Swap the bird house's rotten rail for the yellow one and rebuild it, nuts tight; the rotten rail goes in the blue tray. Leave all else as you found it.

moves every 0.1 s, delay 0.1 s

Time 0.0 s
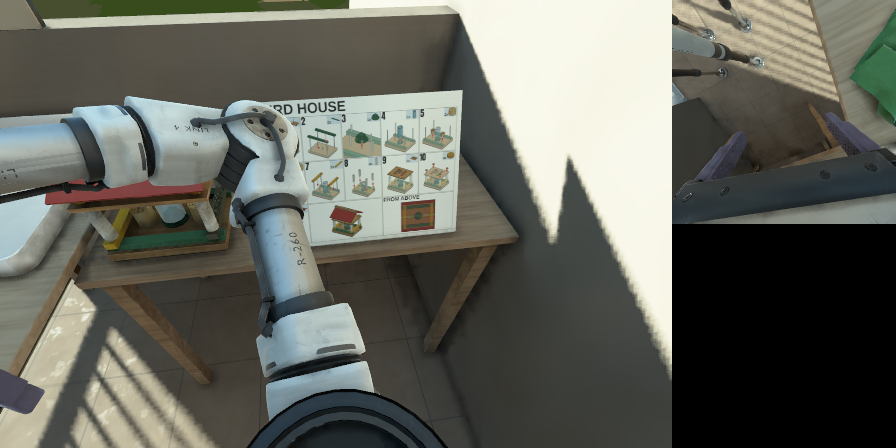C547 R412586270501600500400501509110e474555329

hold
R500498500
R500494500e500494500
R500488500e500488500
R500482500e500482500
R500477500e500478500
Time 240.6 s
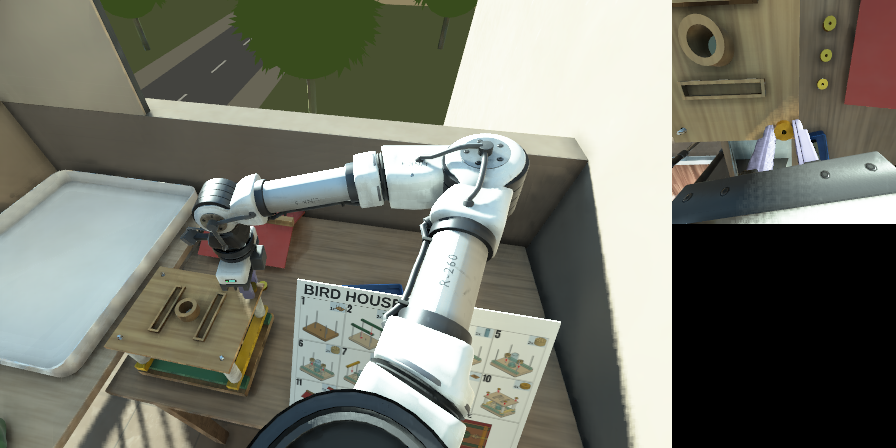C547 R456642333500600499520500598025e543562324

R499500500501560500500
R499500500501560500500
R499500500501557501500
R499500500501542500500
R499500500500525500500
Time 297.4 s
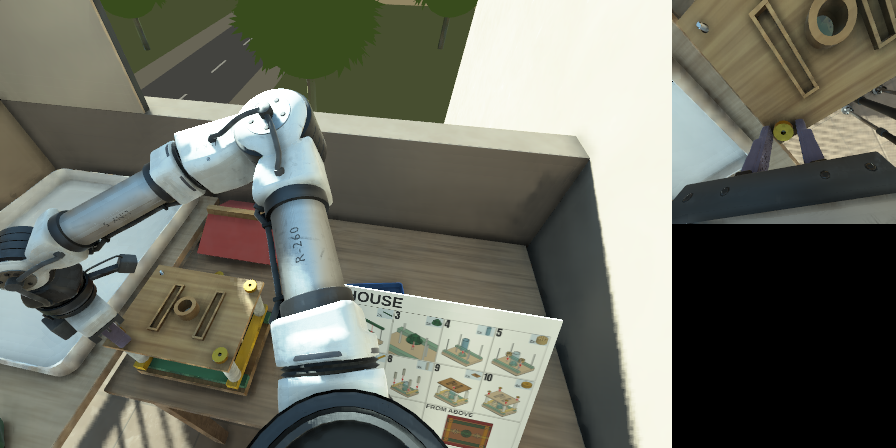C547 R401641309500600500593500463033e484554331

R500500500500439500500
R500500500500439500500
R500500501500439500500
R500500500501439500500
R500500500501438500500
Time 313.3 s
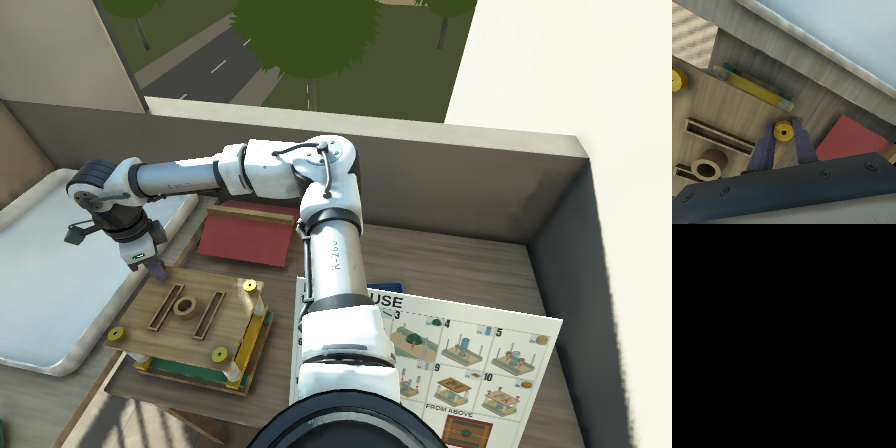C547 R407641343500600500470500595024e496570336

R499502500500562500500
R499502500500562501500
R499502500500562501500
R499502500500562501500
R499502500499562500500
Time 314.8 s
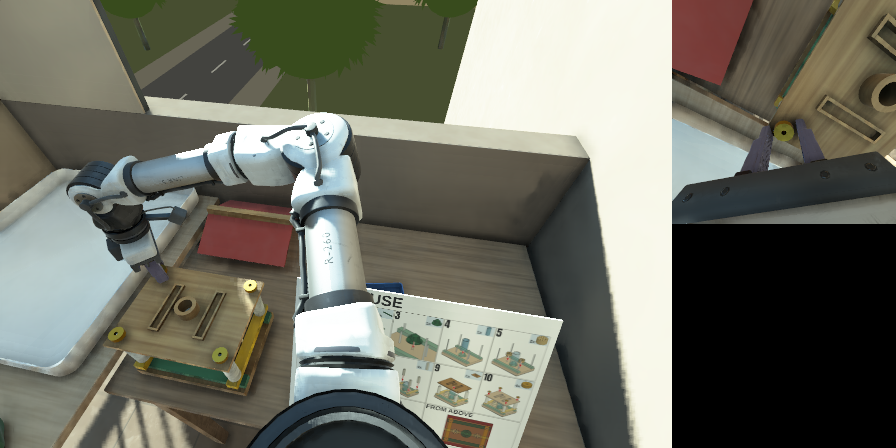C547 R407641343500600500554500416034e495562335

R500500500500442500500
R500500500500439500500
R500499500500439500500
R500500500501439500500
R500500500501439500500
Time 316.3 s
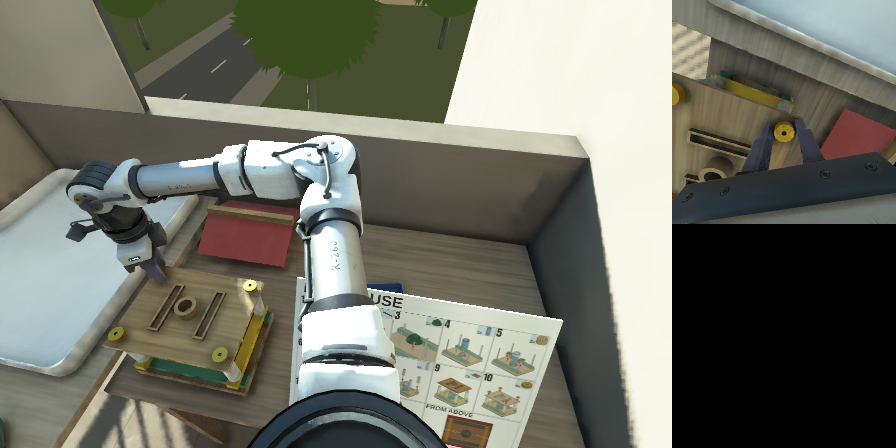C547 R407641343500600500442500582032e497571336

R500500500500439500500
R500500500500439500500
R500500500500439500500
R500500500501438500500
R500500500501438500500
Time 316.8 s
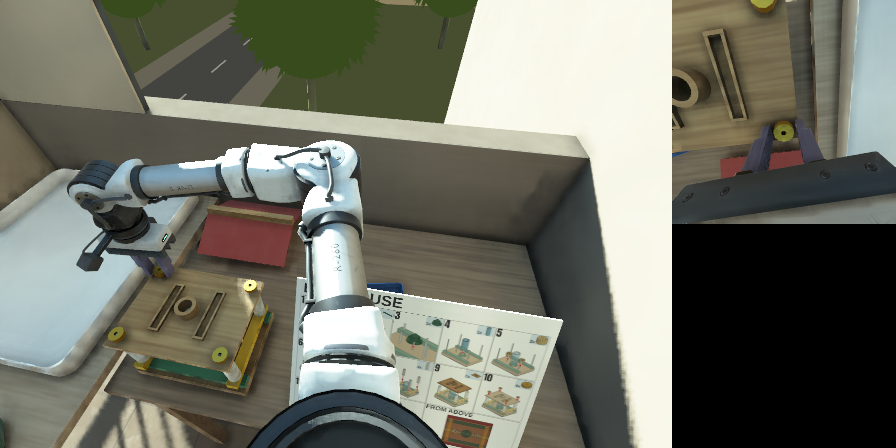C547 R407641343500600500401500487032e497573336

R500500500501439500500
R500499500500442499485
R500499500500457499500
R500500500500475500500
R500501500500490500500
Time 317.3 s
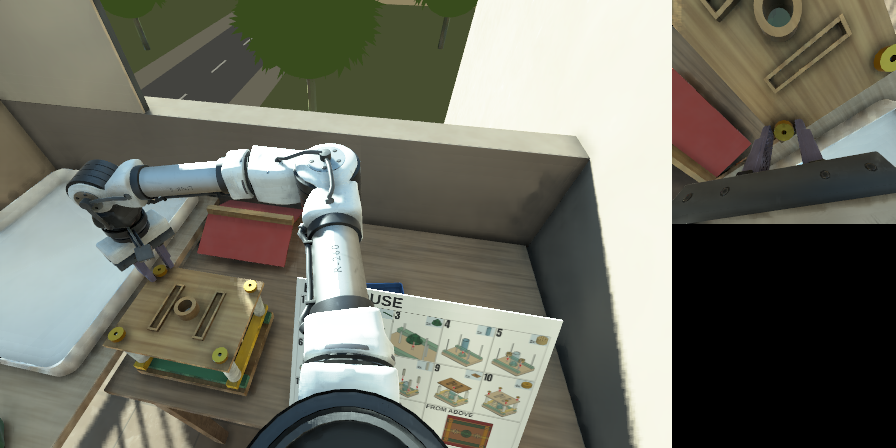C547 R407641343500600500450500413024e497574336

R500500500500497500500
R500500500500500500492
hold
R500500500500500500504
hold
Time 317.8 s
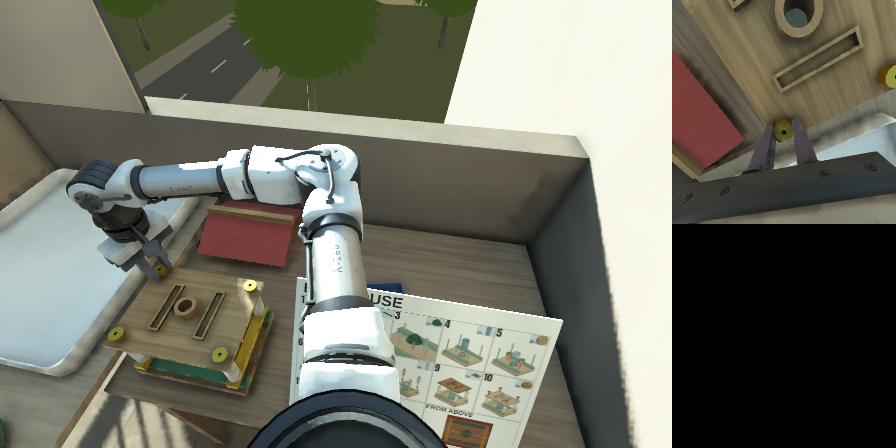C547 R407641343500600500455500411023e497574336

hold
R500500500500524500500
R500501500500548500500
R500501500500561500500e500501500
R500501500500561500500
R500501500500561500500
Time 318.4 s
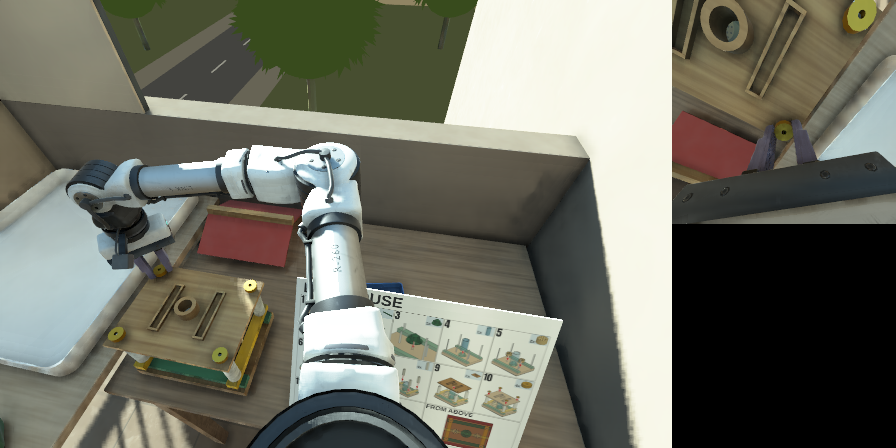C547 R407641343500600500406501466023e497573336

R500501500500561501500
R500501500500562501500
R500501500500562501500
R500501500500561501500
R499500500500561501500
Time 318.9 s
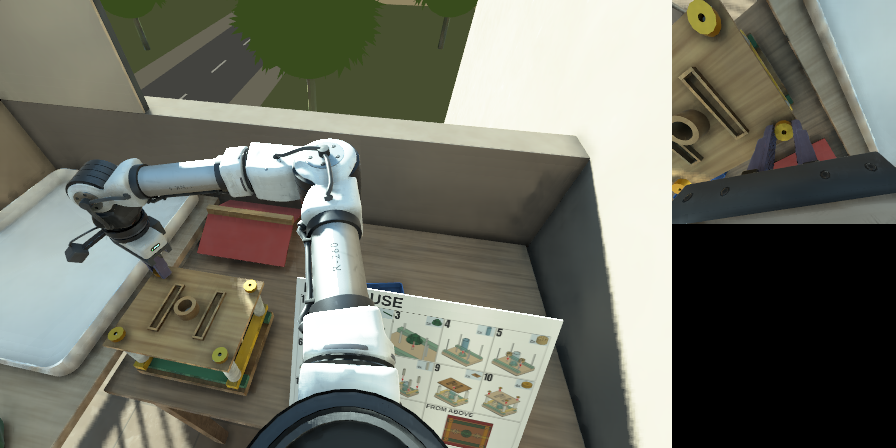C547 R407641343500600500426500567023e497571336

R499500500500561501500
R499501500500561501500
R499501500500561500500
R499501500499561500500
R499501500499562501500
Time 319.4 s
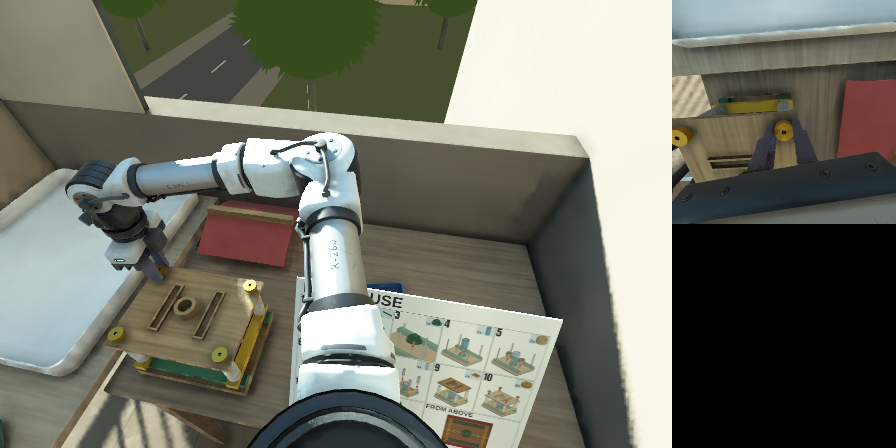C547 R407641343501600500524500597023e496569336

R499501500500562501500
R499501500500561501500
R499501500500561500500e499499500
R499501500500561500500
R499501500500562501500
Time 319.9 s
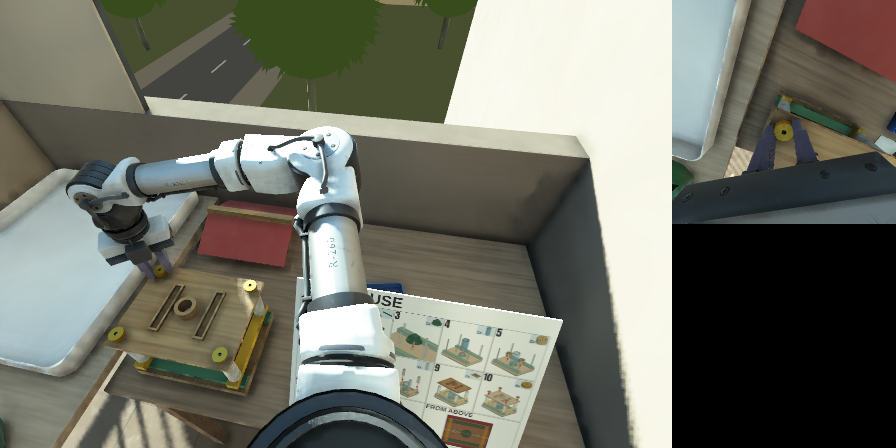C547 R407641343501600500597499524023e496567336

R499501500500561501500
R499501500500561501500
R499501500500561501500
R499501500500559501510
R499501500500543501500
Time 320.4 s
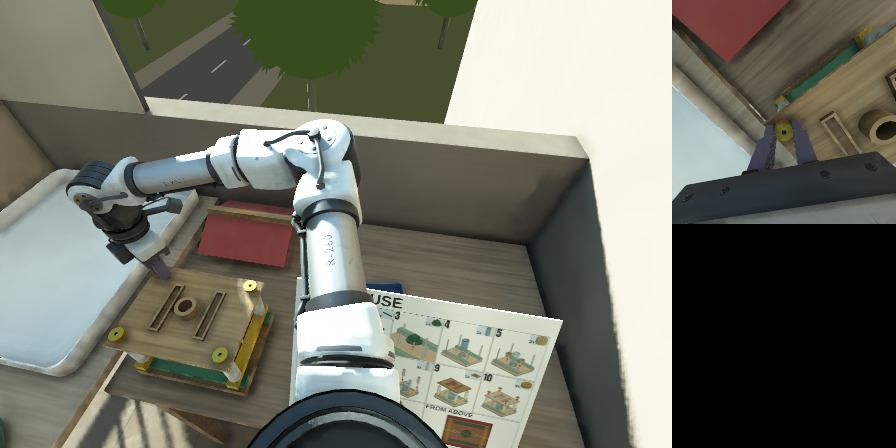C547 R407641343501600500567500426023e495563335

R499500500500521501500
R500500500500486500500
R500500500500457500500
R500500500500442500500
R500500500500439500500
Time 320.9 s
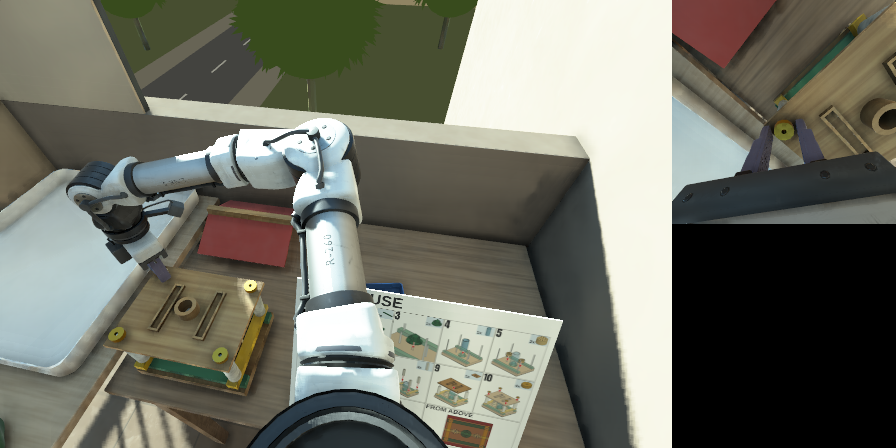C547 R407641343500600500587500450033e495565335

R500500500500439500500
R500500500500439500500
R501500501501439500500
R501500501501439500500
R500500500500439500500
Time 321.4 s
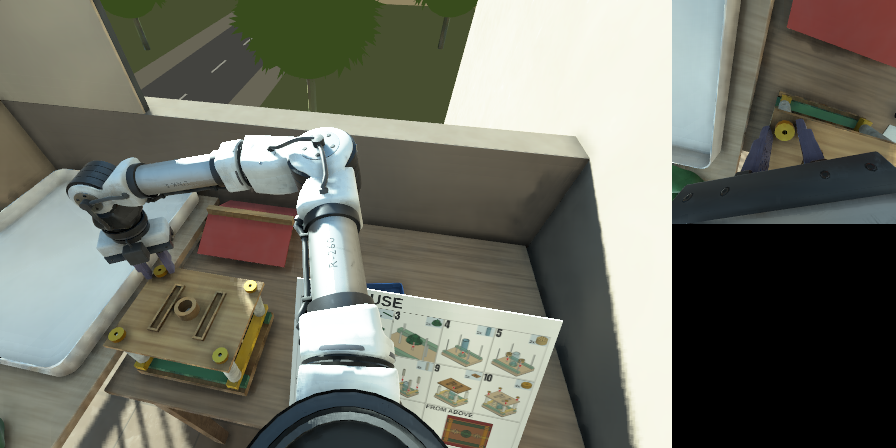C547 R407641343500600500585500553033e496568336

R500500500500438500500
R500500500500438500500
R500500500500439500500
R500500500500439500500
R500500500500439500500
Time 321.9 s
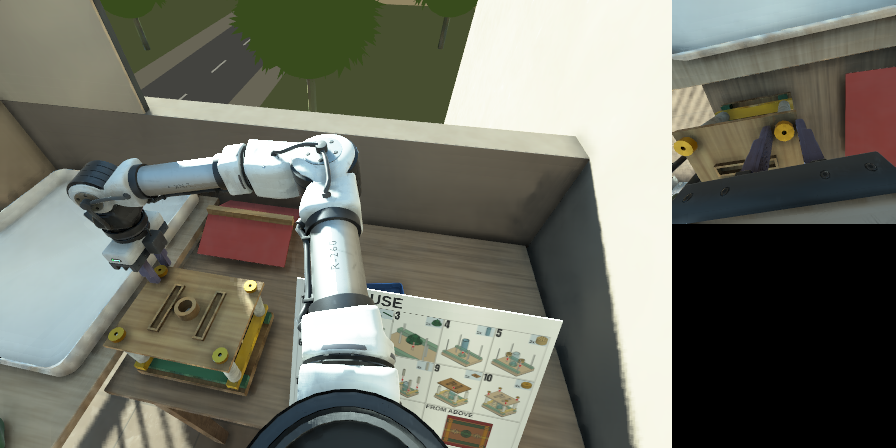C547 R407641343500600500493500600033e496570336

R500500500501439500500
R500500500501439500500
R500500500500439500500
R500500500500439500500
R500501500500439500500
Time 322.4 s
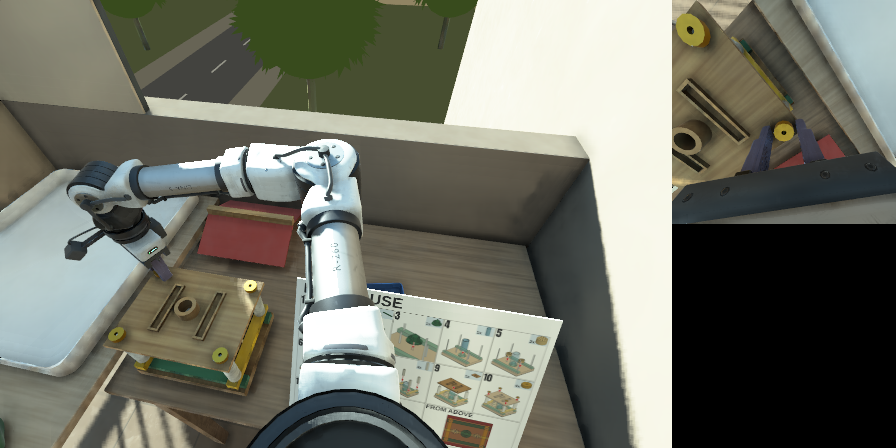C547 R407641343500600500409500540033e497572336

R500501500500438500500
R500500500500438500500
R500499500501439500500
R500500500501439500500
R500500500500442499484
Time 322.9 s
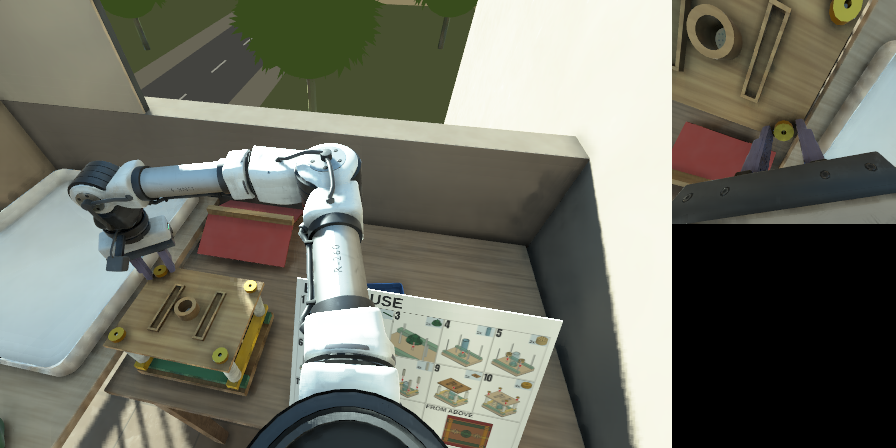C547 R407641343500600500422500438033e497574336

R500500500500457499500
R500500500500475500500
R500500500500489500500
hold
R500500500500500500500
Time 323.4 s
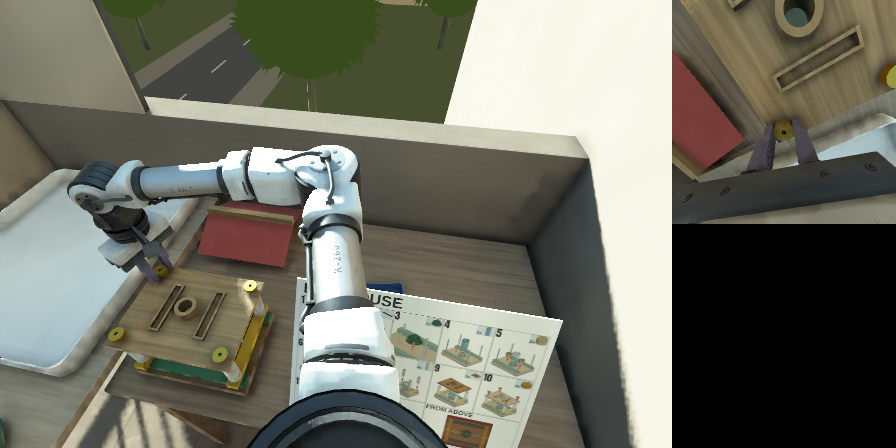C547 R407641343500600500455500410025e497574336

hold
R500500500500500500490
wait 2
R500500500500525500500
R500500500500549500500
R500500500500560500500e501502500
R500500500500561500500
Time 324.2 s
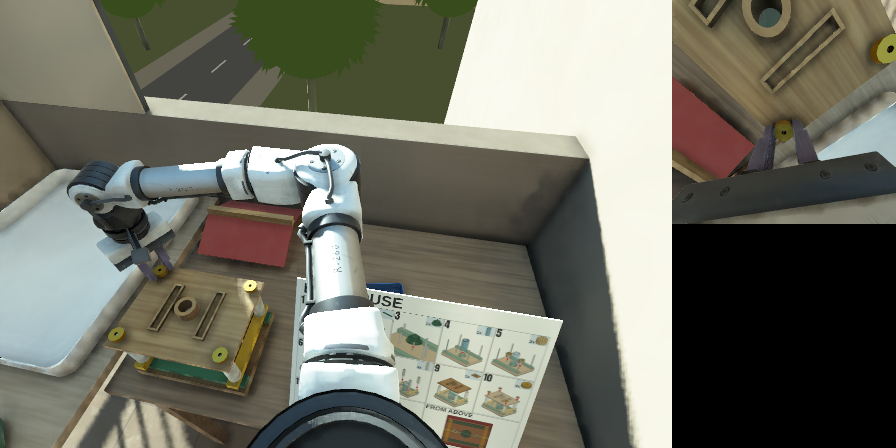C547 R407641343500600500422500438025e497574336

R500500500500561500500
R500500500500561501500
R500500500500561501500
R500500500500562501500
R500500500500561501500
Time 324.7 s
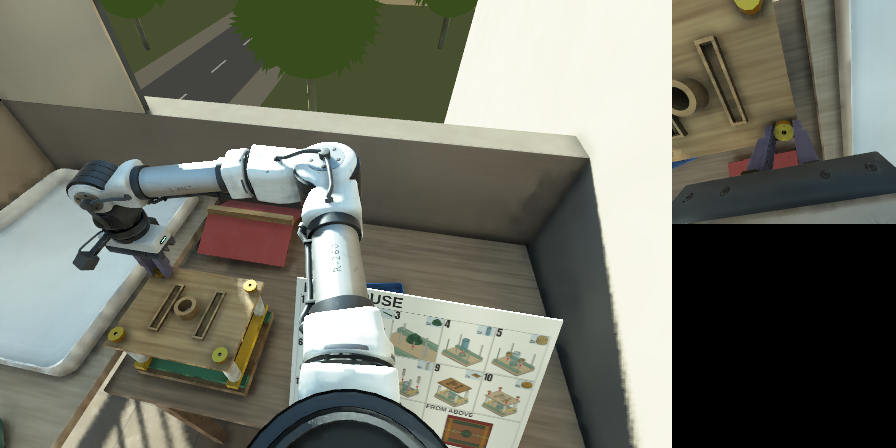C547 R407641343501600500408500540025e497572336

R499500500500561501500
R499500500500561501500
R499500500500562501500
R499500500500562501500
R499500500500561501500
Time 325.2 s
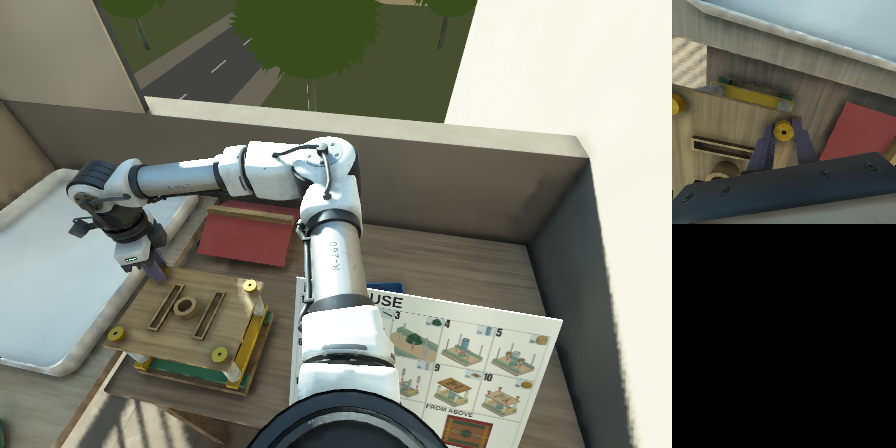C547 R407641343500600500492500600025e496570336

R499500500500561500500
R499500500500561500500
R499500500500561501500
R499500500500561501500
R499500500500562501500
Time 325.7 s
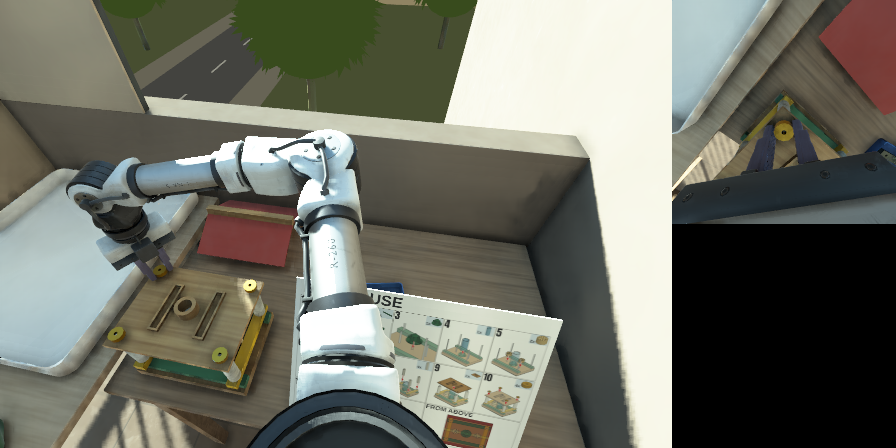C547 R407641343500600500584500554025e496567336

R499500500500562501500
R499500500500561501500
R499500500500561501500
R499500500500561501500
R499500500500558501510e500495499
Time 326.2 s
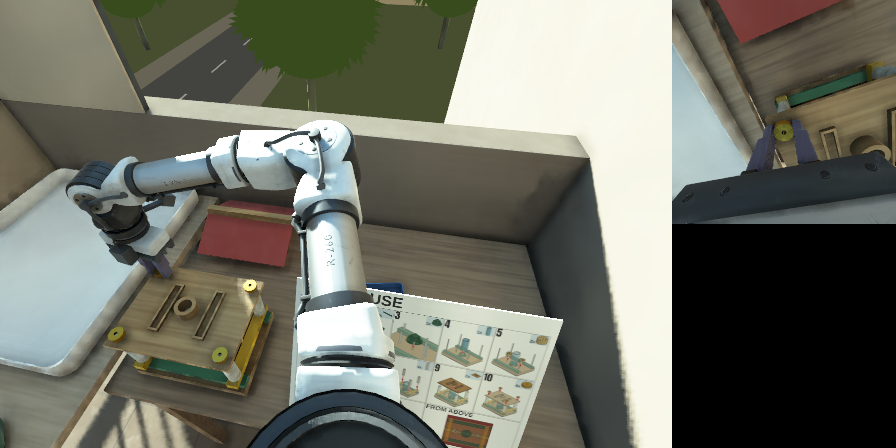C547 R407641343501600500587500450025e495563335

R499500500500543501508
R499500500500521501500
R500500500500487501500
R501500500500457500500
R501500500500442500500
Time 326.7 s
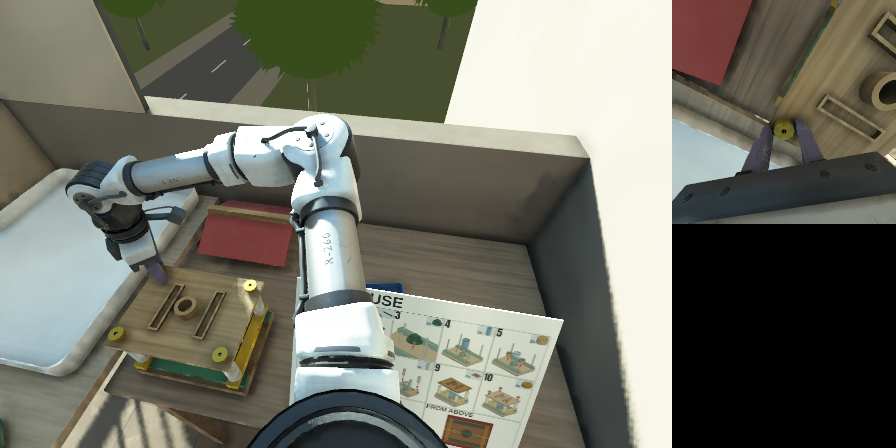C547 R407641343500600500566500425033e495563335

R500500500500439500500
R500501500501439500500
R500500501501438500500
R500500500500438500500
R500500500500439500500
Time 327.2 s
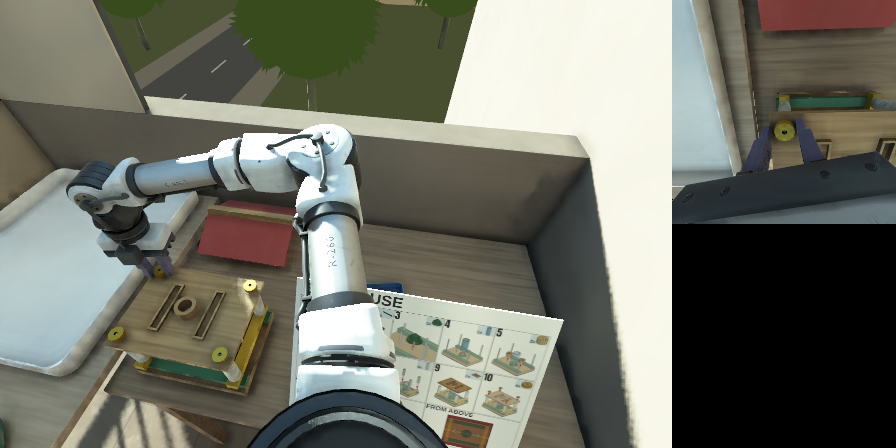C547 R407641343500600500597500524033e496567336

R500500500500439500500
R500500501501439500500
R500500501501439500500
R501500500500439500500
R500500500500439500500
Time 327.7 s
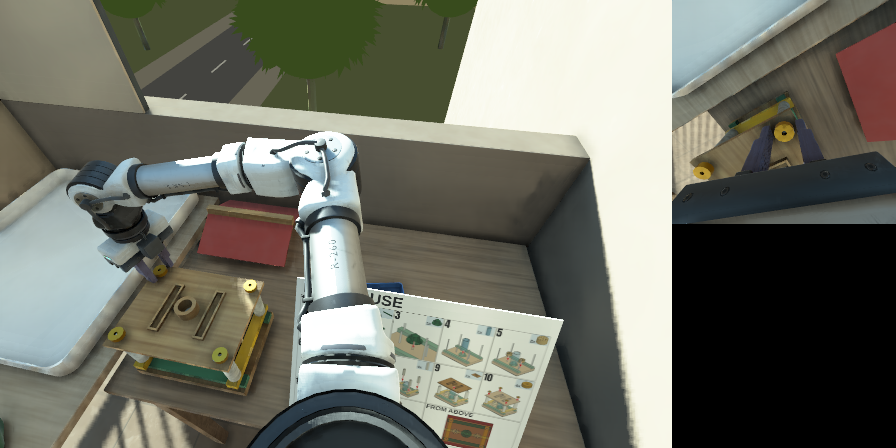C547 R407641343500600500525500597033e496570336

R500500500500439500500
R500500500500439500500
R500500500500438500500
R500500500501438500500
R500500500501439500500
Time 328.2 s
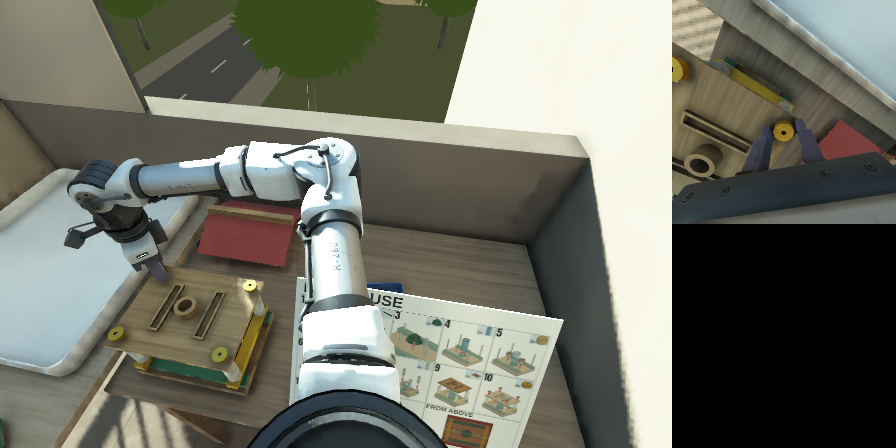C547 R407641343500600500426500567033e497572336

R500500500500439500500
R500500500500439500500
R500500500500439500500
R500500500501439500500
R500500500501439500500
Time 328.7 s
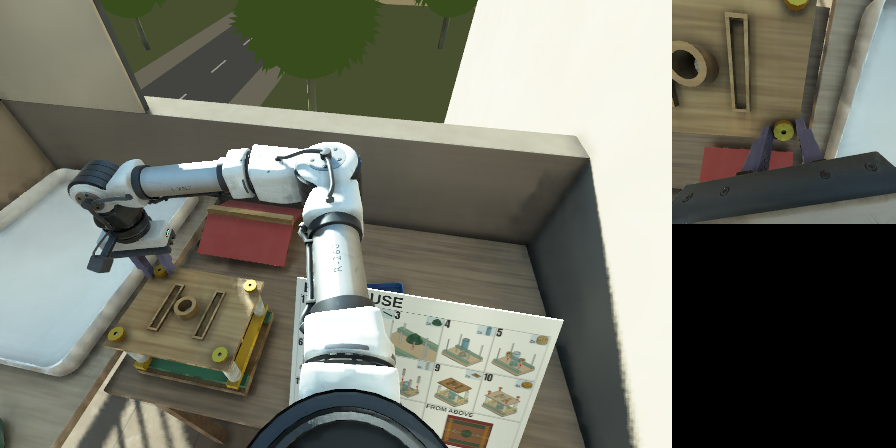C547 R407641343500600500406500466033e497574336

R500500500500442499481
R500500500500457499500
R500500500500479500500
R500500500500513500500
R500500500500541500500
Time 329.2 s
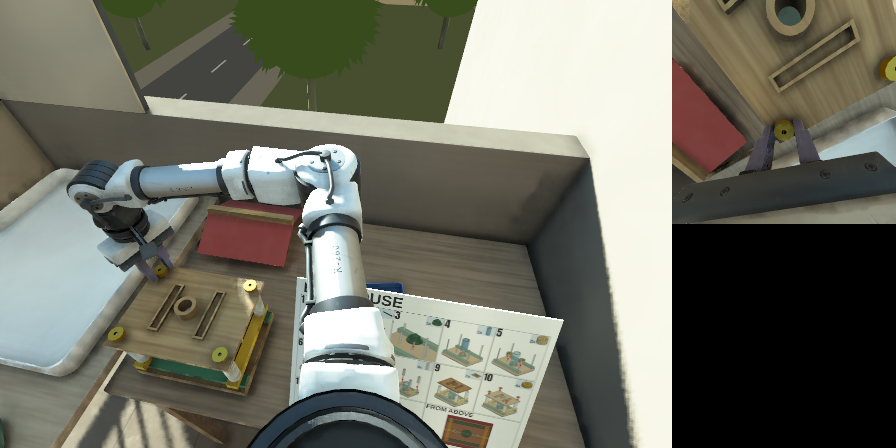C547 R407641343500600500450500414024e497574336

R500500500500556500500
R500500500500560500500e501500500
R500500500500560500500
R500500500500560500500
R500500500500560500500
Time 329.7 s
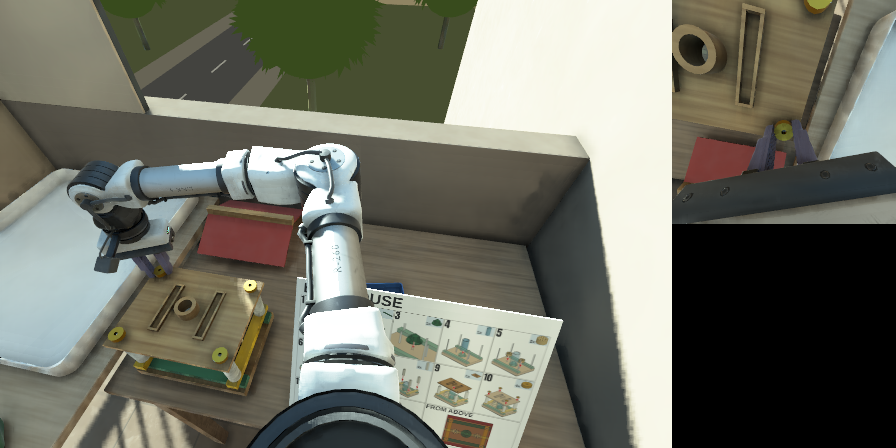C547 R407641343500600500400500495023e497573336

R500500500500560501500
R500500500500560501500
R499500500500560501500
R499500500500560501500
R499500500500560501500
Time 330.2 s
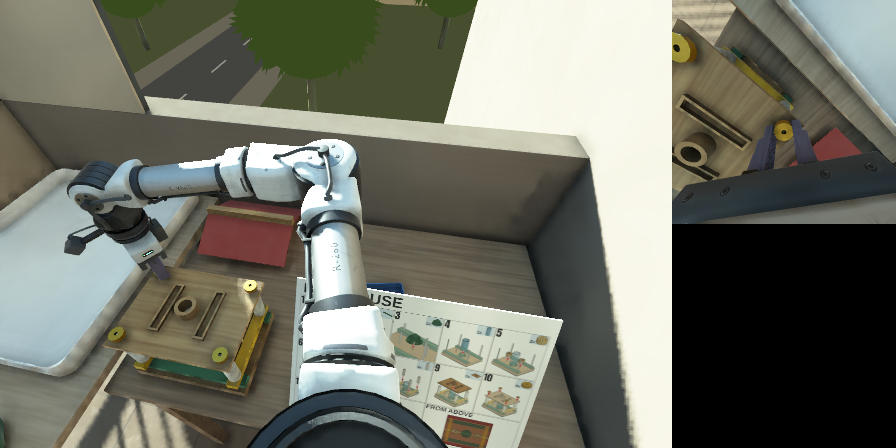C547 R407641343501600500447500585023e496571336

R499500500500559501500
R499500500500559501500
R499500500500560501500
R499500500500560501500
R499500500500560501500
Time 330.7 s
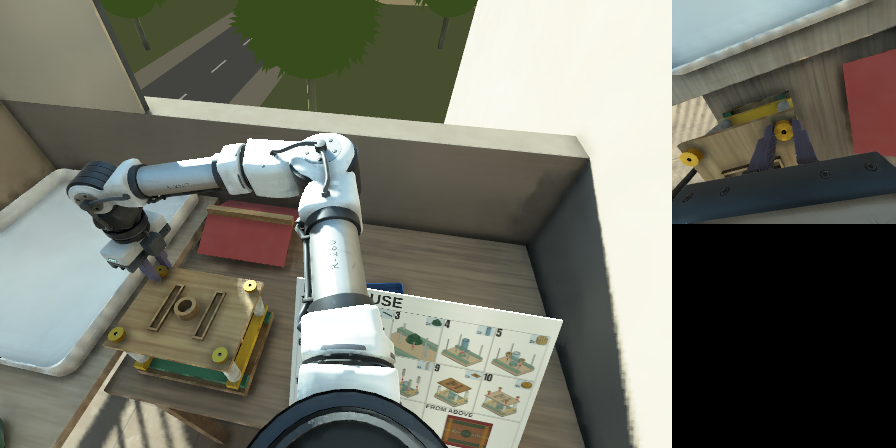C547 R407641343501600500547500588023e496569336

R499500500500557501500e500499500
R499500500500542501500
R499500500500525501500
R499500500500511501500
hold
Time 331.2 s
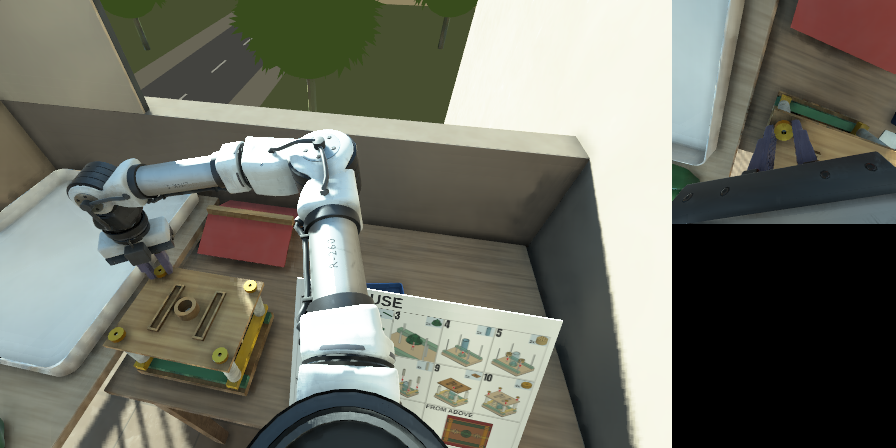C547 R407641343501600500594499534023e496568336

hold
R499500500500501501519
hold
hold
R500500500500500500500
hold
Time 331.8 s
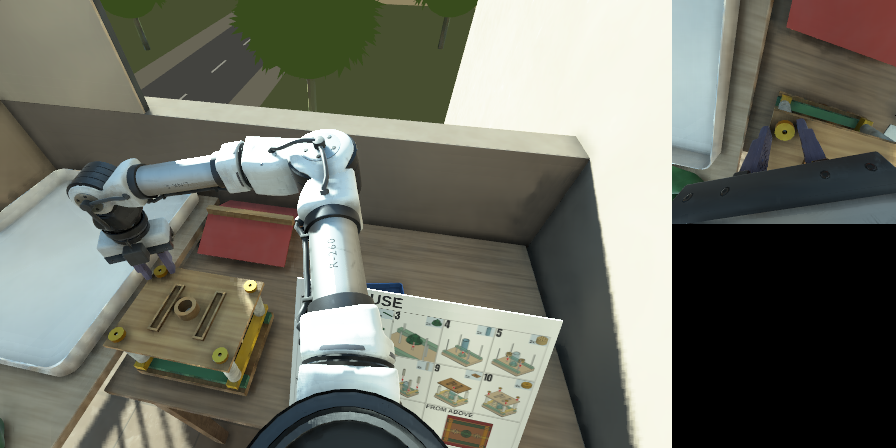C547 R407641343500600500595500533042e496568336

hold
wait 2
R500489500
R501476502500499500503
R505465509500495500500
R511463519500490500500
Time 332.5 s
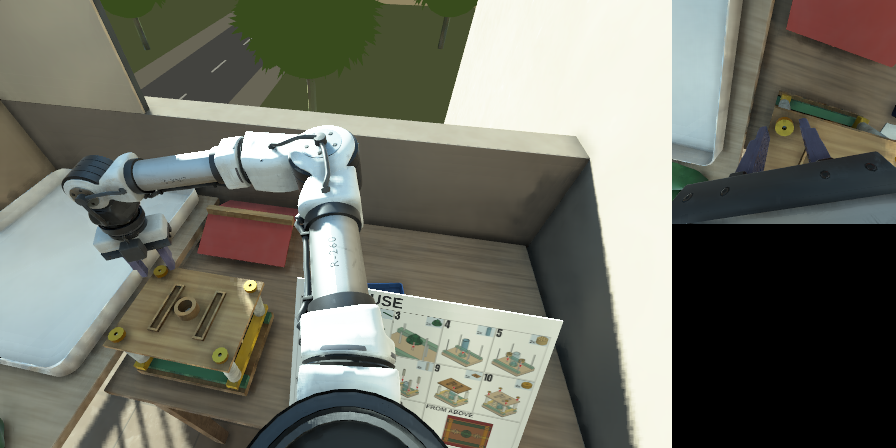C547 R407635343500600500594500534042e497564335

R518471532500484500500
R524483543500478500500
R527493549500475500500
R528497550500475500500
R527498550500474500500
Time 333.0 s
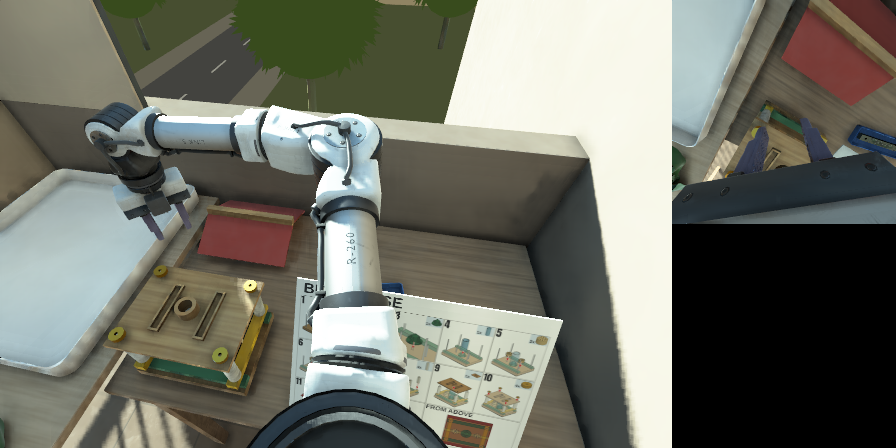C547 R418625363500600500577500563045e505563335

R528498551500474500500
R527499550500474500500
R527500550501474500500
R526506548501475500500
R525516545501477500500
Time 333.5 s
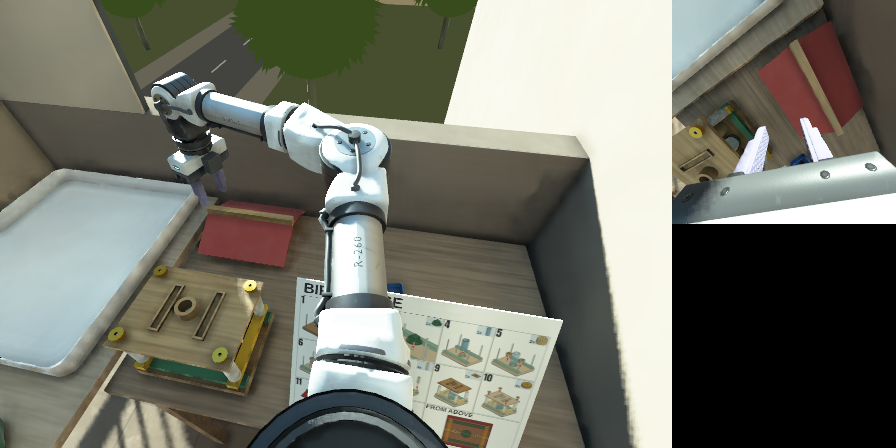C547 R432624389500600500541500591045e505567336

R519530536500482500500
R513538525501487500500
R506536512501493500500
R502527505
R500514501
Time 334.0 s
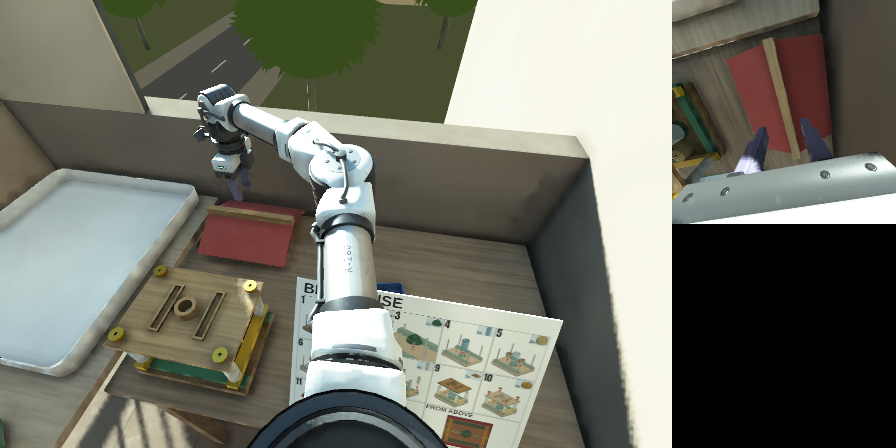C547 R440639402500600500518501598045e502576336

R500506500
hold
R500500500
hold
hold
R500511500
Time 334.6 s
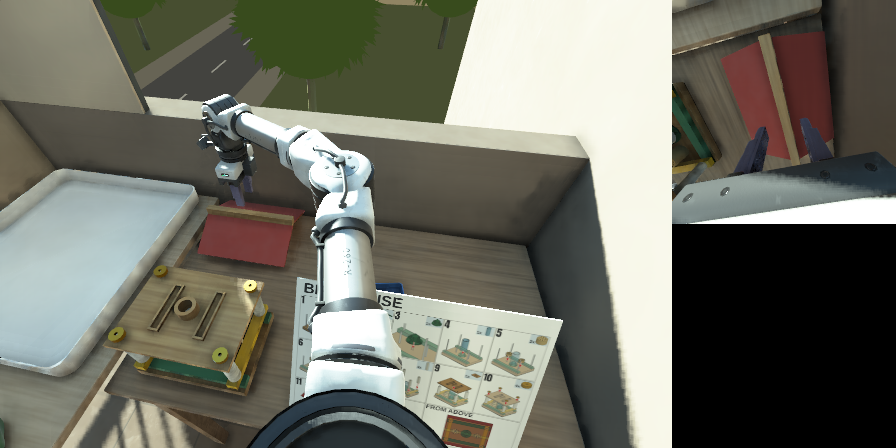C547 R440641402500600500519500598045e502577337

R500523500
R500534500
R499536500
R500530500
R500521500
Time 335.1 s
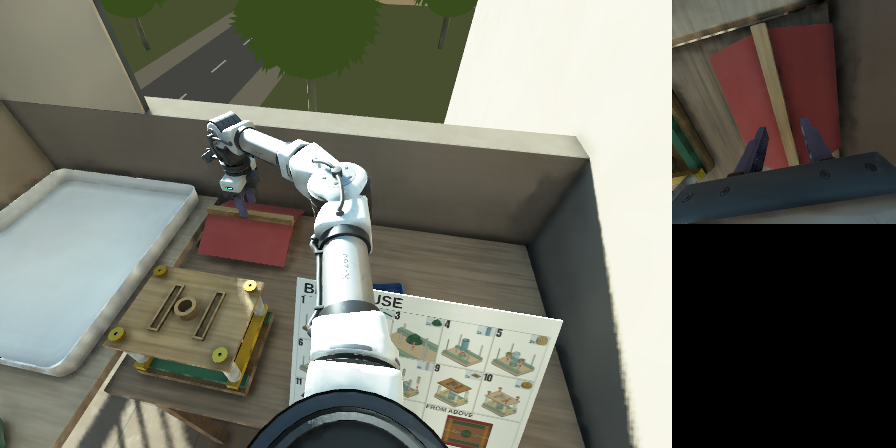C547 R440655402500600500518500598045e501584337

R500510500
hold
R500500500
R500500500500500500460
R500500500500500500460
R500500500500500500460
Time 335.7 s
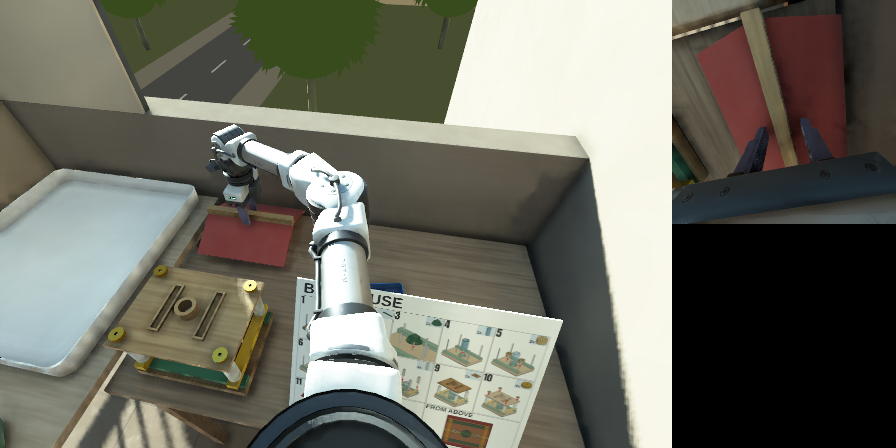C547 R440659402500600500518500598044e501586336

R500500500500500500463
hold
hold
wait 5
R500489500
R500476500
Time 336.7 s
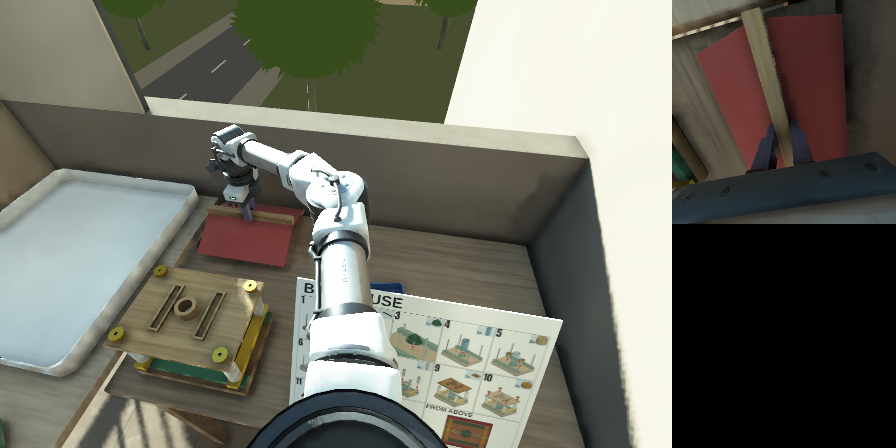C547 R440659402500600500518500598017e501585336

R500460500
R500451498
R500445495
R498446489
R497450479
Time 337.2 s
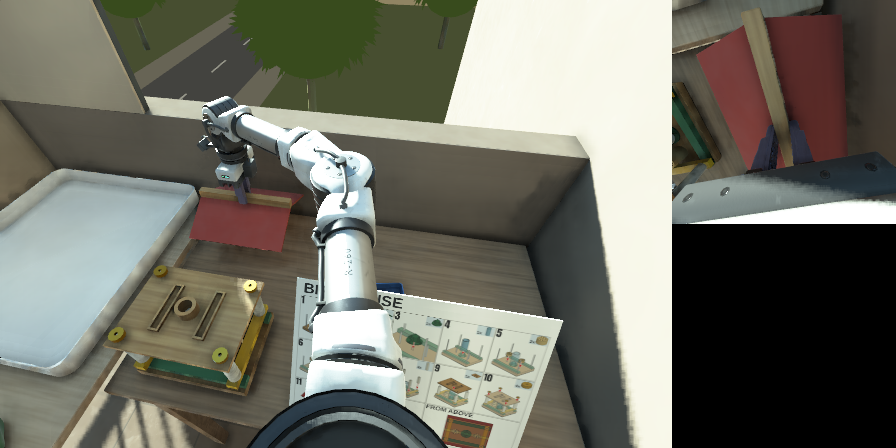C547 R440637401500600500519500598017e504573336

R495456468
R495466459
R493475452
R493482449
R492485447
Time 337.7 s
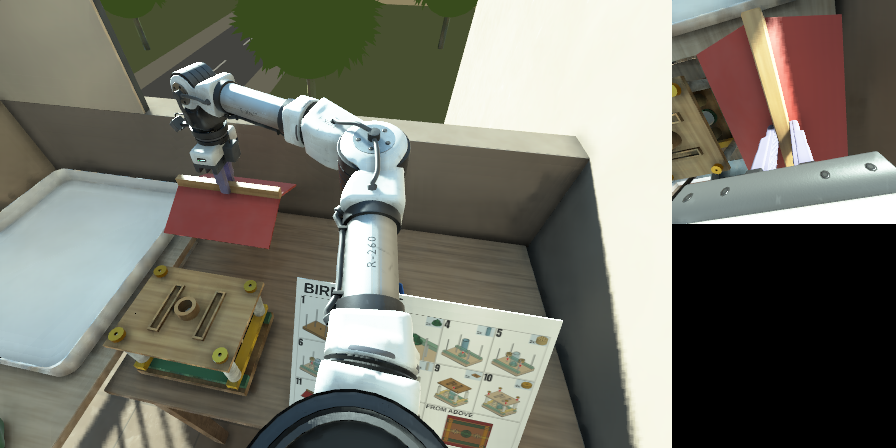C547 R437619382500600500519500598017e515562334

R492486446
R492486446500499500500
R493487446
R492487446
R492487446
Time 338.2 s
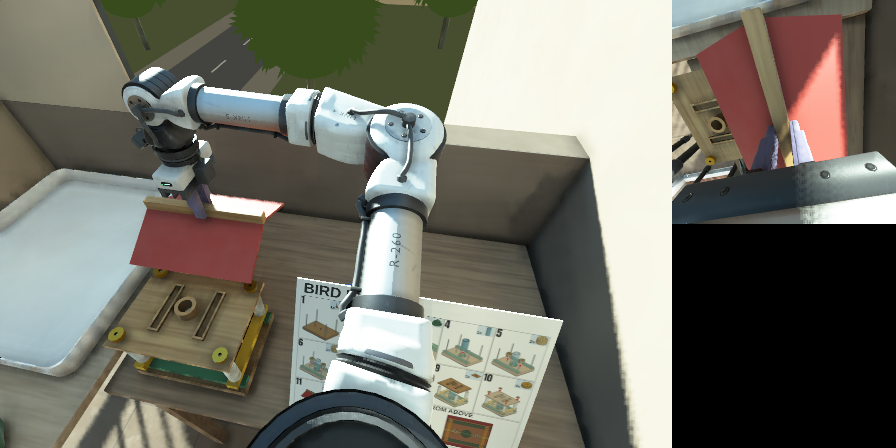C547 R433612355500600501518499598017e521555331

R492487447e499491497
R492487447
R492488449
R493496456
R494506466
